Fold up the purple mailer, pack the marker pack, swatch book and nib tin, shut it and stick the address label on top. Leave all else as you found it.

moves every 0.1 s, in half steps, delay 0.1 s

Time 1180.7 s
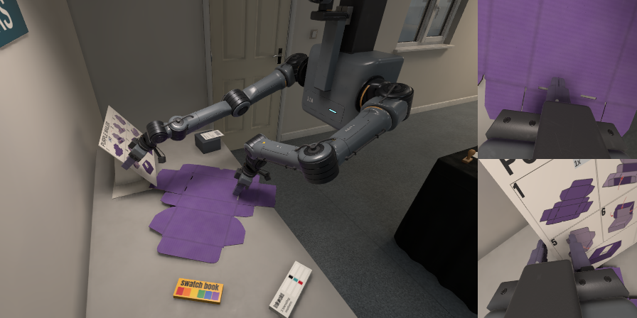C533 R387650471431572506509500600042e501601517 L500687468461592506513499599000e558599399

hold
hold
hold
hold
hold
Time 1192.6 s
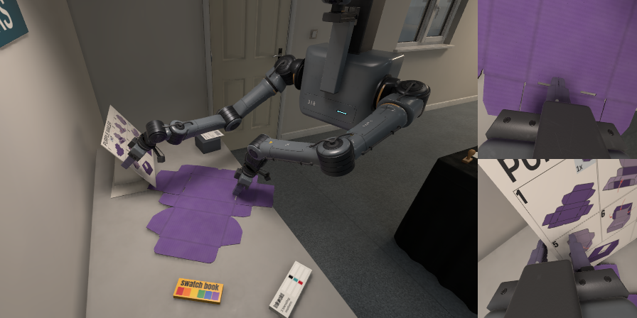C533 R387650472431572508511500599041e492623527 L500687468460592506513499599000e574599409

hold
R500500504
hold
R499500503
R499502503
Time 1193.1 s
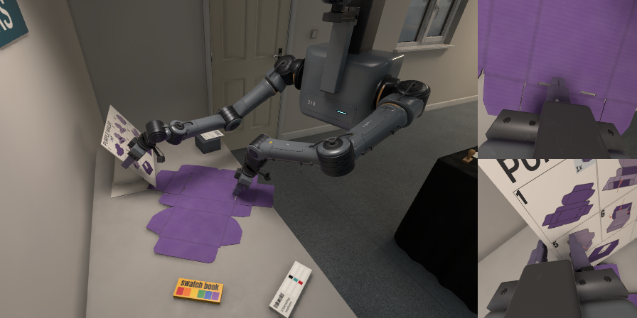C533 R386650472431572508511500599042e492623527 L500687468460591506513499599000e574599409

R499502503
R498502505500502500500
hold
hold
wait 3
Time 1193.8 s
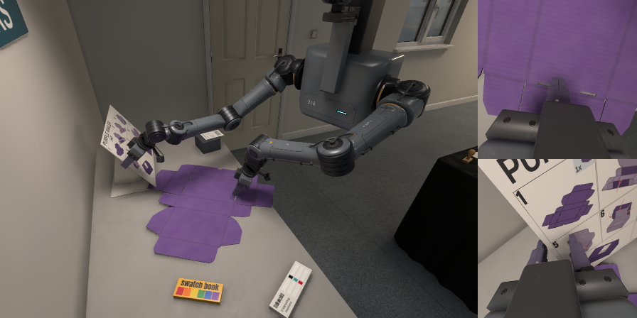C533 R386650473431572509512500599042e492623527 L500687468460591506513499599000e574599409

R498500505
hold
hold
R497502504
R497502504500502500500
